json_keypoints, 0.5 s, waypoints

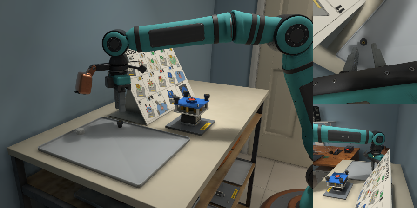R 682 489 83, 0 0 -100, -92 38 0, 31. Base. Camera -6 1088 399, 62 -72 -32, -76 -65 0
{"arm": {"points": [682.0, 489.8, 203.0, 705.7, 479.5, 83.0, 658.2, 499.2, 83.0]}, "base": [0.0, 0.0, 0.000]}

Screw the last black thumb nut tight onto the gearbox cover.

{"arm": {"points": [687.2, 490.4, 145.6, 711.5, 481.1, 25.6, 663.3, 499.0, 25.5]}}
